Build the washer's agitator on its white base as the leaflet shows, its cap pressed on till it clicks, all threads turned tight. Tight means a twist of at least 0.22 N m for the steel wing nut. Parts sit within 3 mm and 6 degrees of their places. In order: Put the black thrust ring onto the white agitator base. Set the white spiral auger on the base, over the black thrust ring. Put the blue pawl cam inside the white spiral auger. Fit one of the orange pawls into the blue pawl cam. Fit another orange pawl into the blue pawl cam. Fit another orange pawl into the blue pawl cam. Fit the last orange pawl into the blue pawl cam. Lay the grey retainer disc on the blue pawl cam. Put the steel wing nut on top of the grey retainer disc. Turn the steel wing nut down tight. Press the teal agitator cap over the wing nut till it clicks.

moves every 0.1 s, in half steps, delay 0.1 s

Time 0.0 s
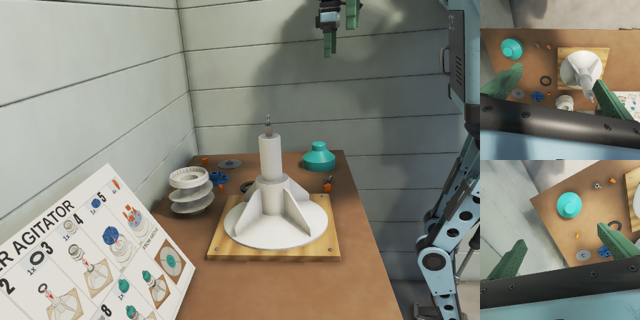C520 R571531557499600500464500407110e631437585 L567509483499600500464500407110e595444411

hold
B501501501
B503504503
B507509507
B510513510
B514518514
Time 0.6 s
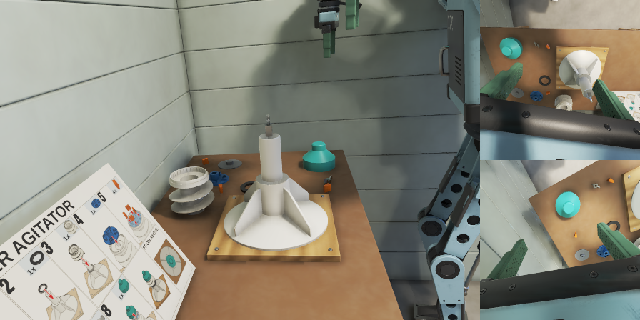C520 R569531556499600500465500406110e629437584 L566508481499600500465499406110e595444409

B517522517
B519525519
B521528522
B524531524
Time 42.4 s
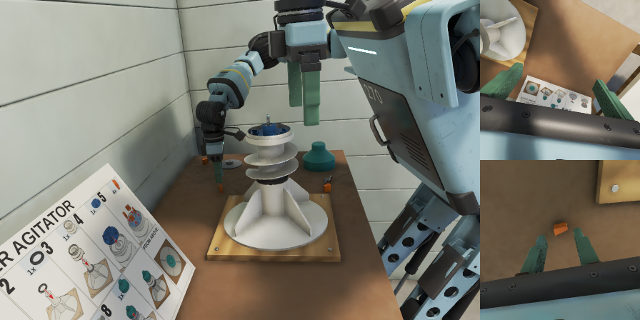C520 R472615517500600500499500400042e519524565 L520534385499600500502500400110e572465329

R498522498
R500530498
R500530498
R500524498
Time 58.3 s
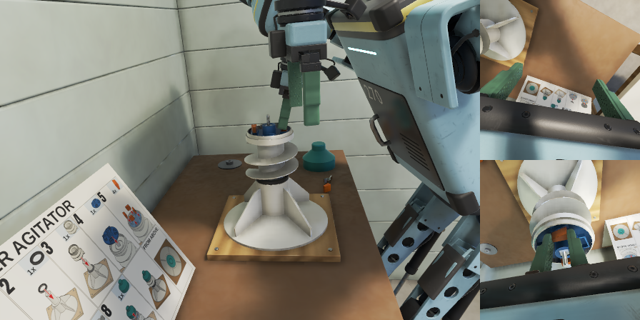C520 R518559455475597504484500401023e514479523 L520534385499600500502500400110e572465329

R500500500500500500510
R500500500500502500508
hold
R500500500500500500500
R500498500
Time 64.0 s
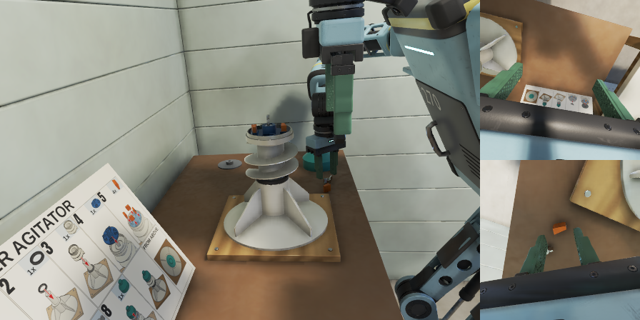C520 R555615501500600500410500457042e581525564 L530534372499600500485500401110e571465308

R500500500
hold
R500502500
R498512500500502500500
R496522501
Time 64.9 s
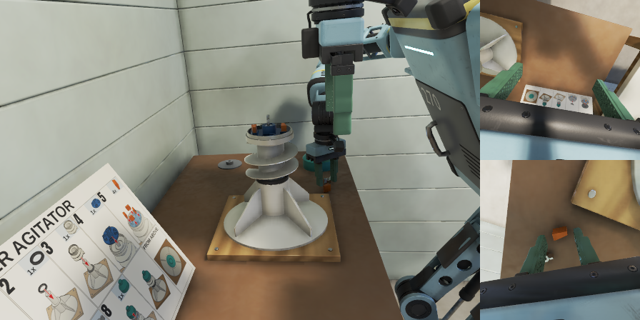C520 R554621501500600500409500458042e580528563 L530534372499600500485500401110e571465308

R500512500
hold
hold
R500500500500500500460
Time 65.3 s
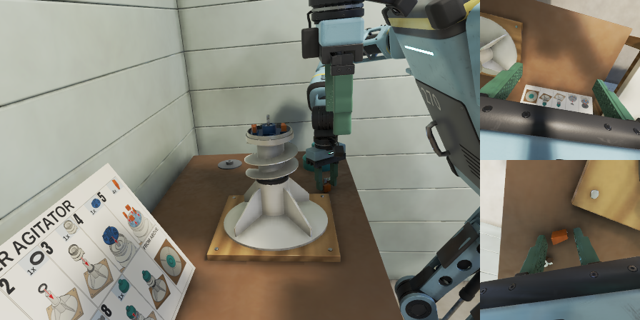C520 R554623501500600500409500459042e579530563 L530534372499600500485500401110e571465308

R500500500500500500460
R500500500500500500462
hold
hold
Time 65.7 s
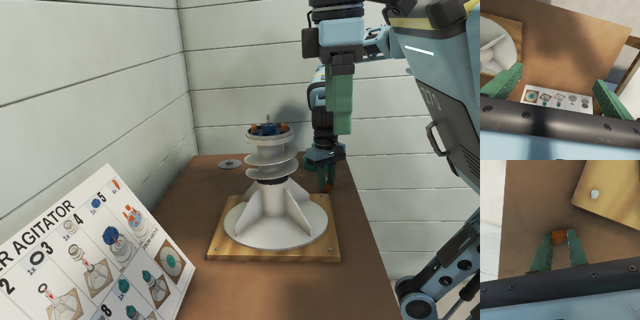C520 R554623501500600500409500459023e579530563 L530534372499600500485500401110e571465308

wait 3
R498478500
R492454502500504500500
R476430503502510500500e506462507
R460416503502516500500e501454506
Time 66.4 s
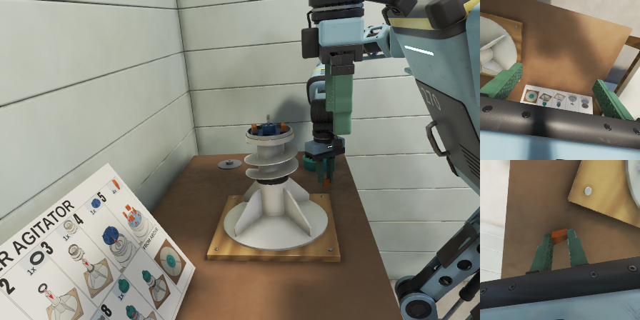C520 R553617502500600500408500461023e581528564 L530534372499600500485500401110e571465308

R447410502500518500500e496452499
R440410499500518500500
R437410494500518500500
R440414487500518500500
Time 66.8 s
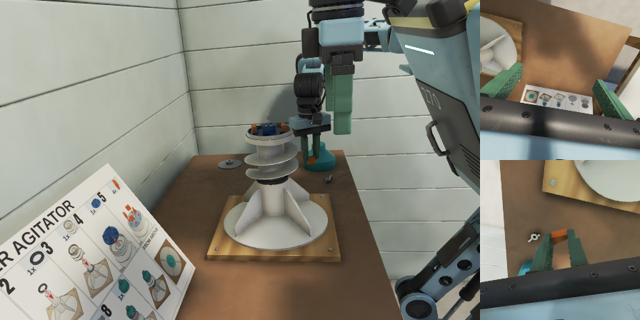C520 R541597502500600500404500474023e580518564 L530534372499600500485500401110e571465308

R438414481500516500500
R439414475502516500500e460454470
R441414468502518500500e457452465
R444416461500518500500e456458461
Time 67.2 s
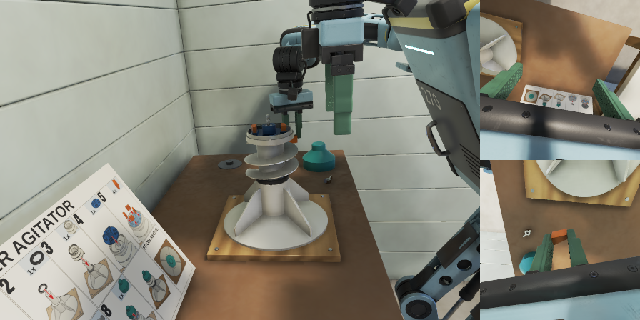C520 R528578498500600500401500486023e573509560 L530534372499600500485499401110e571465308

R448420452500518500500e457460456
R452424443500518500500e453458447
R460430431500518500500e451460439
R464436424500518500500e454458434
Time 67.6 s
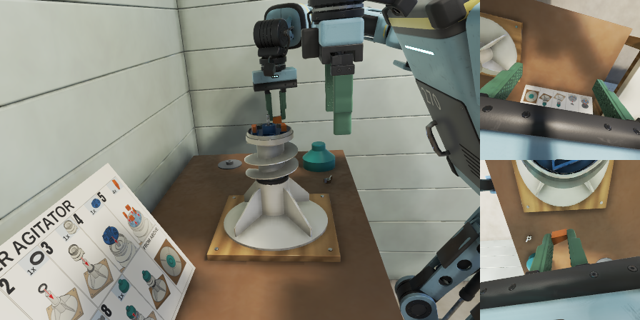C520 R517561487500600500400500500023e564500550 L530534372499600500485499401110e571465308

R475450416500518500500
R482464412500516500500
R493494434500512500500
R499512459498508502500
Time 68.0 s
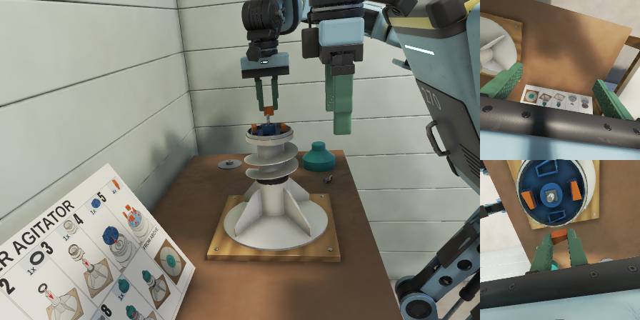C520 R512551469501600500401501513023e553493535 L530534372499600500485499401110e571465308

R500514484
R501506496500502500500
hold
hold
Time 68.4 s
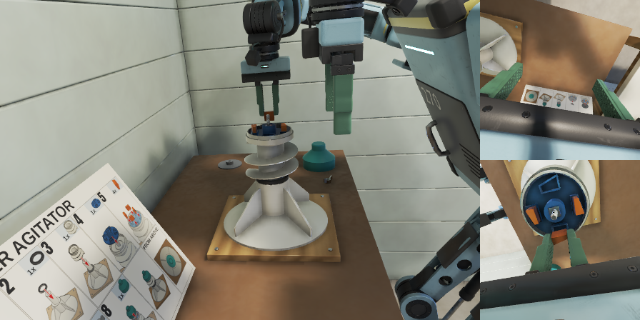C520 R512553465500600500401500516023e551493532 L530534372499600500485499401110e571465308

hold
R500504502
R500508502
R500510502
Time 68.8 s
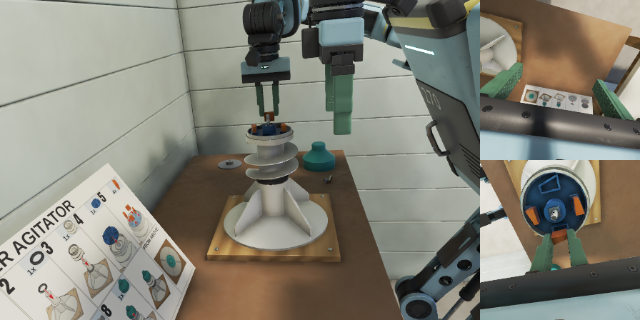C520 R512554466500600500401500516023e551493531 L530534372499600500485500401110e571465308

R500510502500502500500
R500510502
R500510500
R500510500
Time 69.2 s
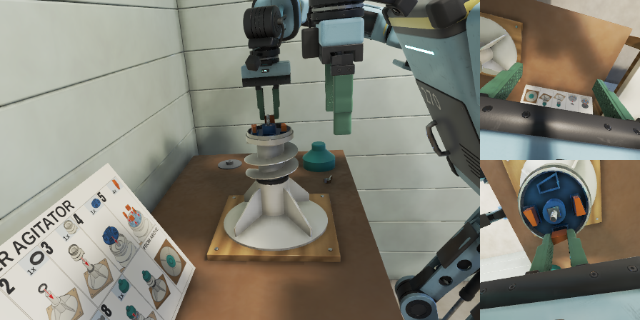C520 R512556466500600500401500517023e550494532 L530534372499600500485500401110e571465308

R500510500
R500510500
R500510500
R500510500
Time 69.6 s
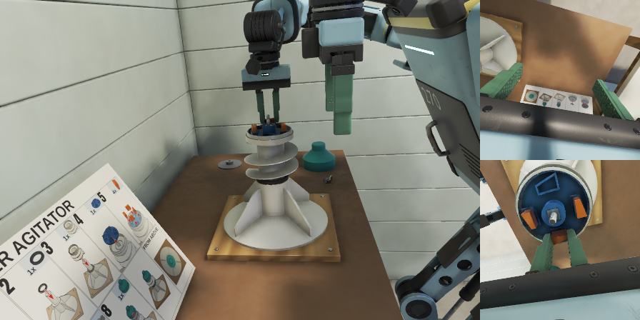C520 R512558466500600500401500517023e550495532 L530534372499600500485500401110e571465308

R500510500
hold
hold
R500500500
hold
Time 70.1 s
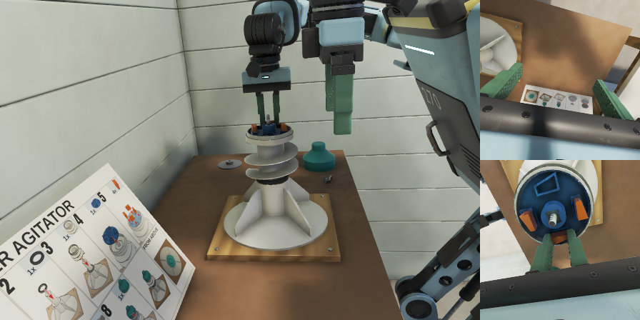C520 R512559466500600500401500517023e550496532 L530534372499600500485500401110e571465308

hold
hold
R500500500500500500510
R500500500500500500508
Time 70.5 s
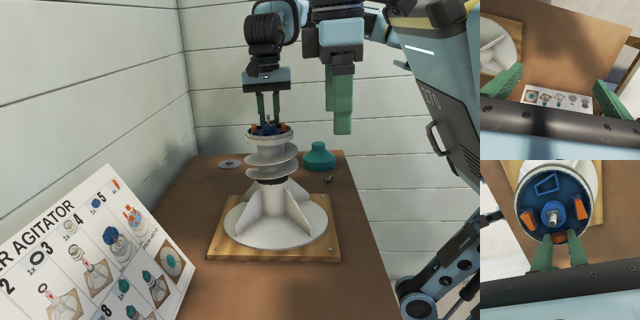C520 R512559466500600500401500517023e550496532 L530534372499600500485500401110e571465308

hold
hold
R500494500
R500476500500502500500
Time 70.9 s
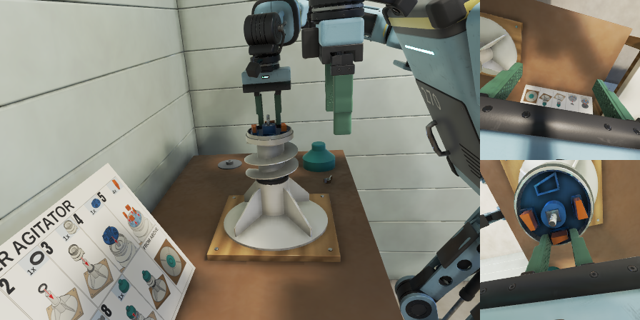C520 R512559466500600500401500517031e550496532 L530534372499600500485500401110e571465308

R500466508
R502470528500504500500
R501488551500508500500
R501514578500512500500
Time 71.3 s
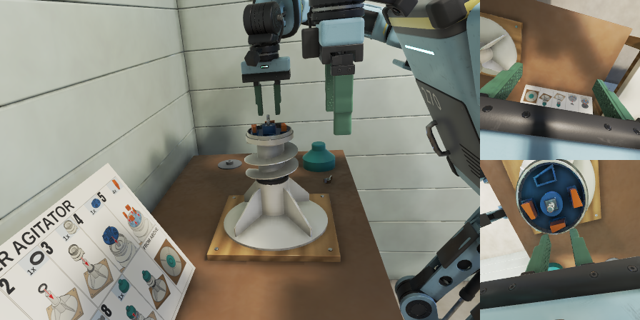C520 R512553470500600500402500519031e552494534 L530534372499600500485500401110e571465308

R503538594500514500500
R504552598500514500500e546530566
R504556598500514500500e546528557
R505556593500512500500e547528553
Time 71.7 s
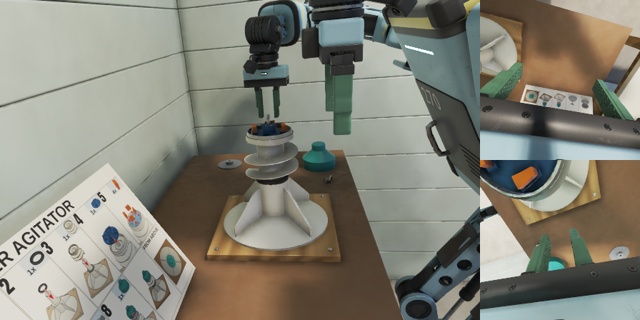C520 R513562490500600500404500529031e561499547 L530534372499600500485500401110e571465308

R505558593500512500511
R503558594500514500500
R503560596502514500500
R503558594500514500500
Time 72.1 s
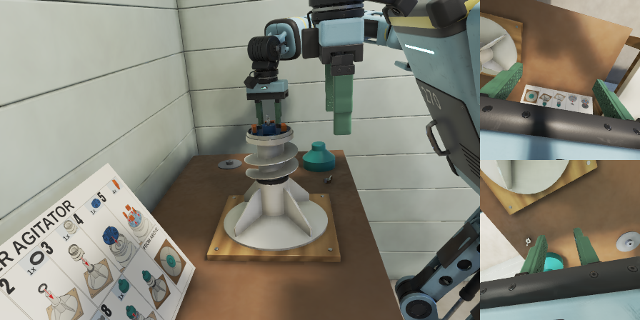C520 R515574510500600500408500538042e572506558 L530534372499600500485500401110e571465308

R503558594500514500500
R503558594500514500500e538524524
R502558592500514500500e533520519
R503558594500514502500e528522516
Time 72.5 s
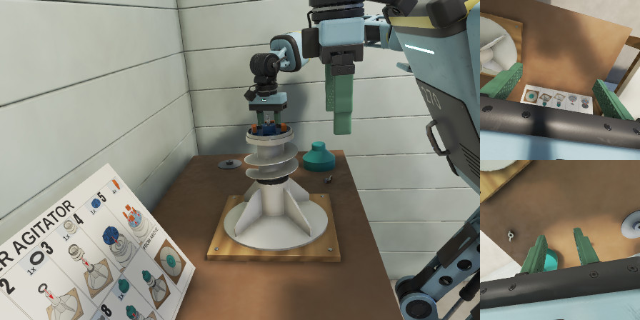C520 R516587530500600499412501548042e581512564 L530534372499600500485500401110e571465308

R503560594502514502500
R502560592502514500500
R502562590500514500500
R503568587500514500500
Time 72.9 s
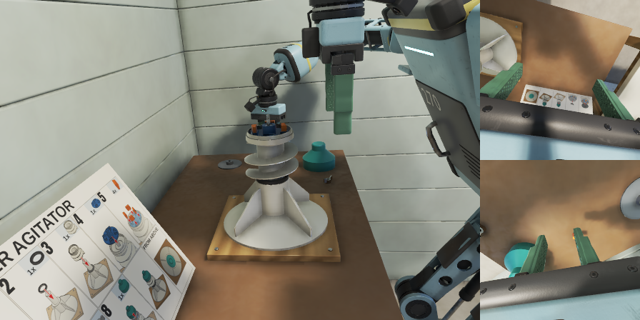C520 R517600550501600500418501557042e586518567 L530534372499600500485500401110e571466308

R502566573500512502500
R501558549500510502500
R501542524
R500520508502504500500
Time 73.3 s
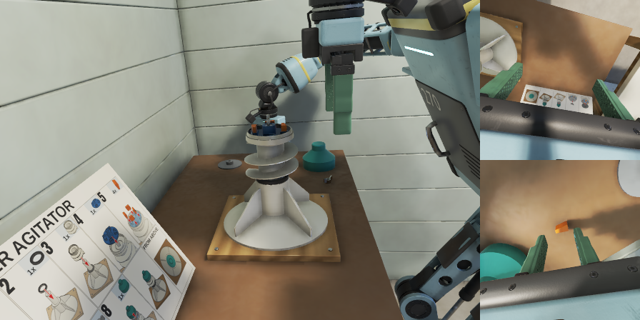C520 R518614564500600499423501563042e587523567 L530534372499600500485500401110e571466308

hold
hold
R502512500
R502524502500498500500
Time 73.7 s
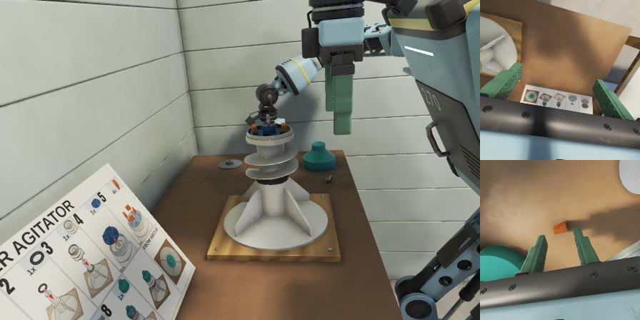C520 R518615565500600500423500564042e586525567 L530534372499600500485500401110e571466308

R502530502
R500528500e490506494
R500526498e492502494
R500520500
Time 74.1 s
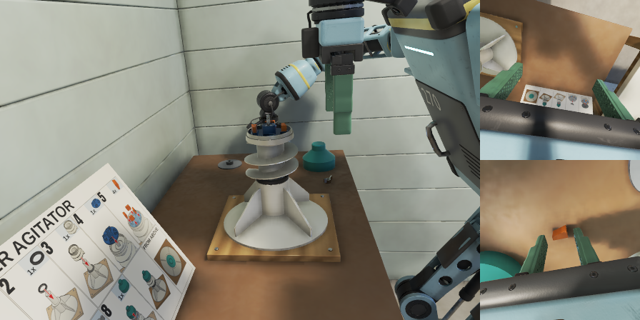C520 R518621565501600500423500564042e584527566 L530534372499600500485500401110e571465308

R500512500
R500504500
hold
R500500500498500502460
R500500500498500500460
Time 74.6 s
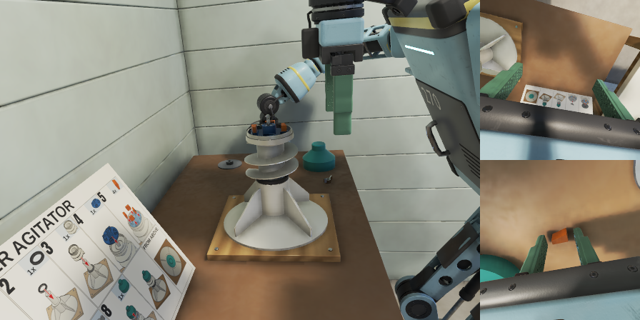C520 R518623565500600500423500564042e583527565 L530534372499600500485500401110e571465308

R500500500500500500465
hold
hold
hold
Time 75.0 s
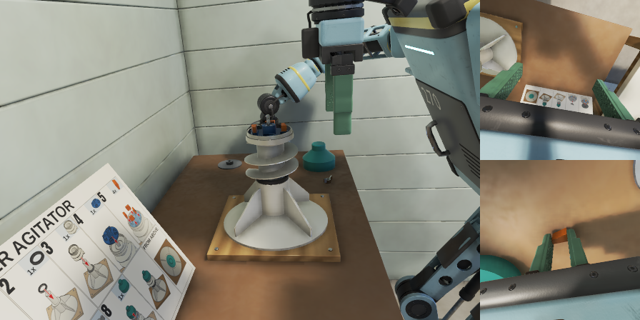C520 R518624565500600500423500564023e583527565 L530534372499600500485500401110e571465308

R500478498500498500500
R501456494
R499432478500494500500
R499418459500490500500
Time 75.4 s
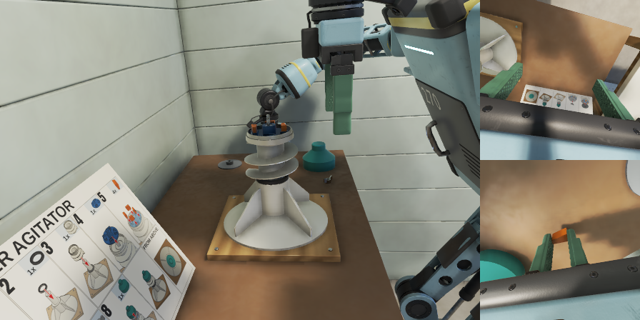C520 R518617564500600500422500563023e585525566 L530534372499600500485500401110e571465308

R497414443500490498500
R497420433500490498500
R495424425500490498500e491468496
R496428421500490500500e488468494
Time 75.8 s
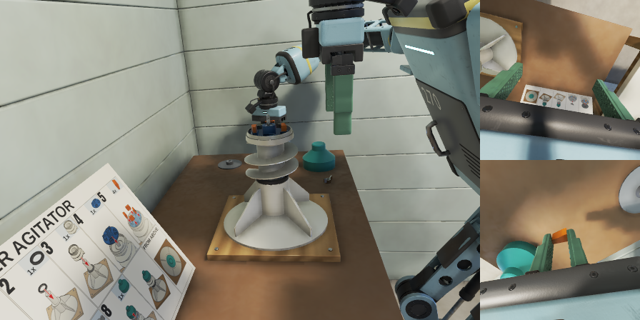C520 R517599551500600500417500556023e588519568 L530534372499600500485500401110e571465308

R496430419500490500500e484470491
R496432419500488498500
R495432417500488498500
R495436415500490498500
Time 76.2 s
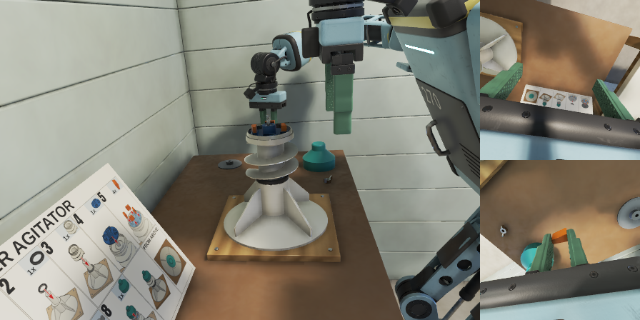C520 R516584533500600500413500549023e585513566 L530534372499600500485500401110e571465308

R495436415500490500500
R495436415500490500500e461466474
R497438415498490498500e462460468
R495440413498490498500
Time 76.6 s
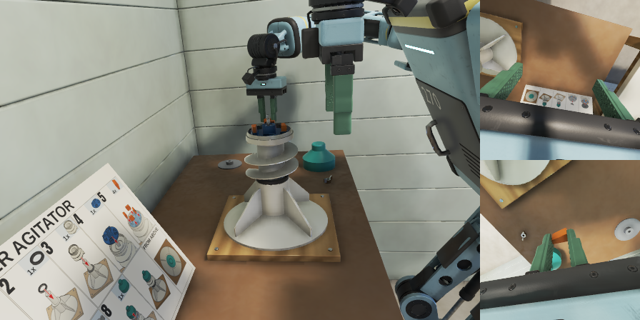C520 R514570515500600500410500543023e577506561 L530534372499600500485499401110e571465308

R495442413500488500500
R496440411500488500500
R496442411500490500500
R494444411500490500500
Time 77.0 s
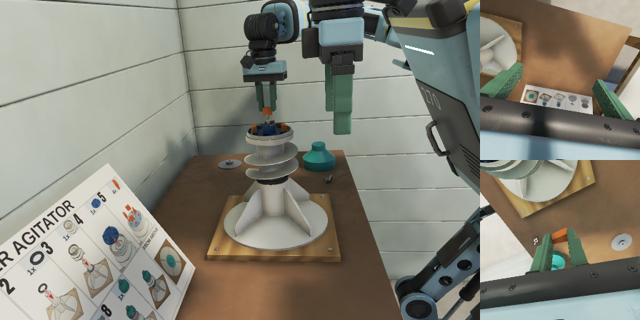C520 R513557496500600500406500535023e567499553 L530534372499600500485499401110e571465308

R494446409500490500500e458464440
R495450407500490500500e460460433
R494454403500490500500
R496460400498490500500
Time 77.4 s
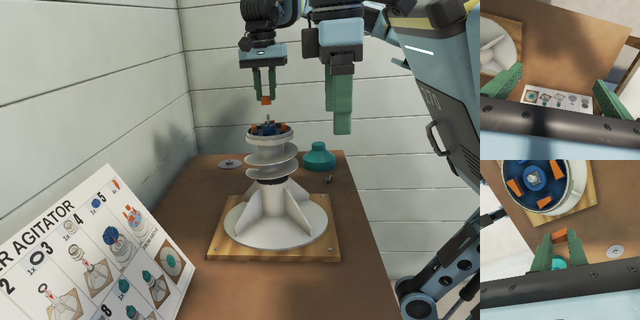C520 R511546476500600501404500528023e557491540 L530534372499600500485499401110e571465308

R496474400498488500500
R495494405500490500500
R496526421500490500500
R497552441498492500500e475514454
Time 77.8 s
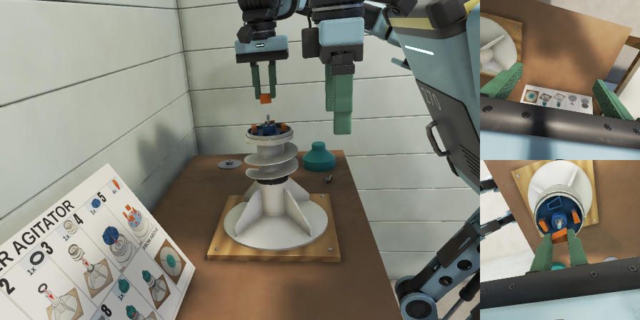C520 R510542455500600501402500520023e548487523 L530534372499600500485499401110e571465308

R497560468498494500500e483522477
R499550488498494500500e488522491
R502530498e494516499
hold
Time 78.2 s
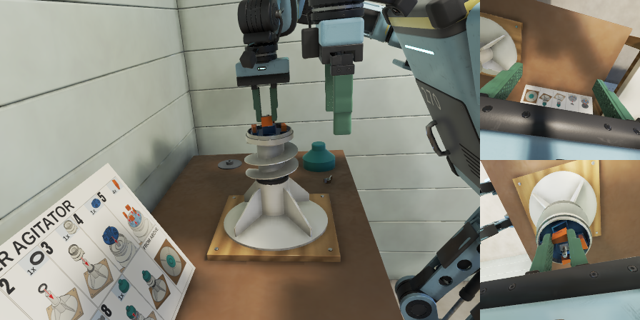C520 R509553448500600500401500515023e544492517 L530534372499600500485500401110e571465308

hold
hold
hold
R500504502
R498508502
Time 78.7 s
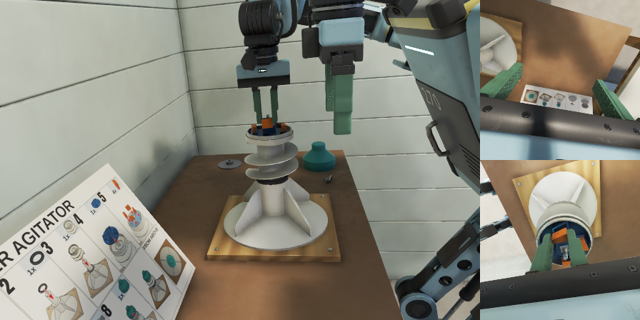C520 R509553448500600500401500515023e544492517 L530534372499600500485500401110e571465308

R498510500
R500510500
R500510500
R500510500
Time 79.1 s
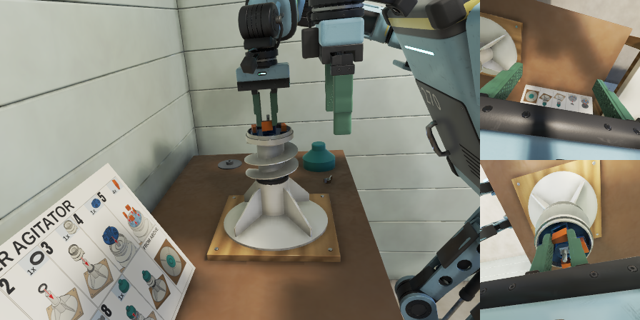C520 R509555449500600499401500515023e544493517 L530534372499600500485500401110e571465308

R500510500
R500510500
R500510500
R500510500
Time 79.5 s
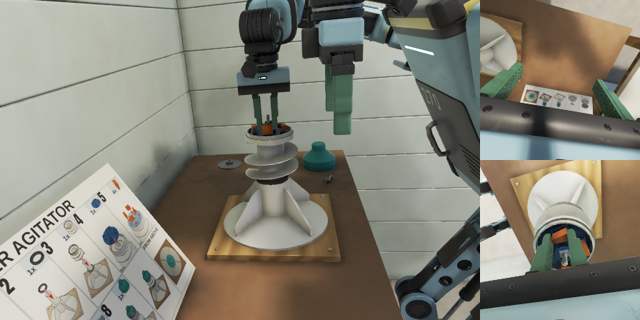C520 R509557449500600500401500515023e543494517 L530534372499600500485500401110e571465308

R500510500
R500508500
R502506500
hold
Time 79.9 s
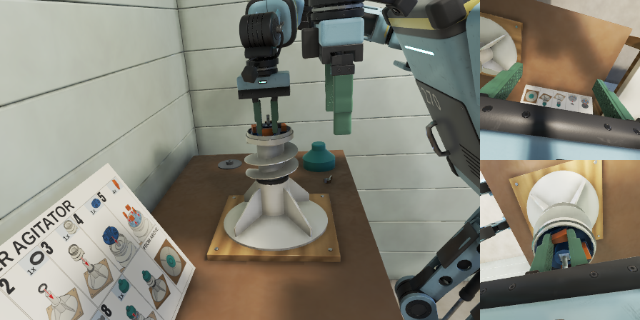C520 R509559449500600499401500515023e543495517 L530534372499600500485500401110e571465308

R500500500
hold
R500500500500500500510
R500500500500500500508
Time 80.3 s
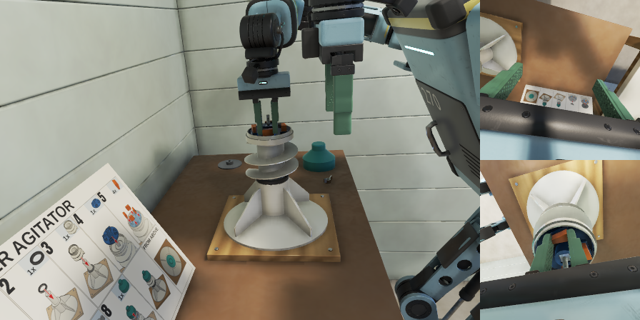C520 R509560449500600499401500515023e543495517 L530534372499600500485500401110e571465308

hold
hold
R500496500
R500480500
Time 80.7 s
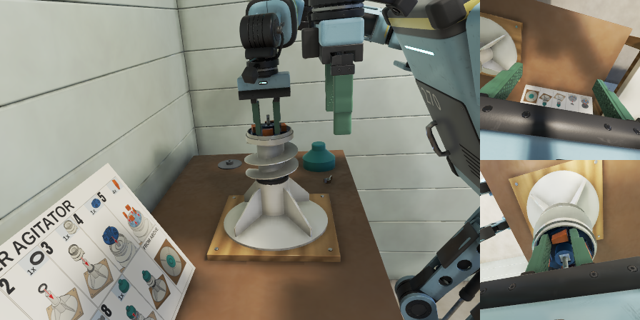C520 R509560449500600499401500515031e543495517 L530534372499600500485500401110e571465308

R501462504500498500500
R501452522504492499500
R503456549506486499500
R503476577508482500500
